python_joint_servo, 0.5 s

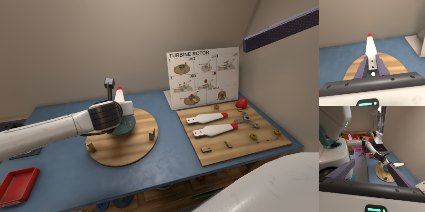R joints -19 70 90 126 -30 91 -3, 219 -263 433, 39 84 -39, 88 -46 -12, 128. L joints 83 10 -95 97 -150 73 84, 588 -76 118, 77 -20 -60, -25 -97 0, 29. Torso joints 376. Base. Head -28 42. Camera 144 -39 491, 66 -35 -67, -47 -88 0
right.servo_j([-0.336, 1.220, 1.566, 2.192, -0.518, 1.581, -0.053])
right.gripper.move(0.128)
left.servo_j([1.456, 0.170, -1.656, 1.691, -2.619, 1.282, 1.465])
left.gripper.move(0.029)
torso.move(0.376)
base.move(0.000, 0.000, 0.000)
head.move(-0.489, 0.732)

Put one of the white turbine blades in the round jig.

left.servo_j([1.409, 0.166, -1.684, 1.669, -2.675, 1.256, 1.488])
left.gripper.move(0.000)
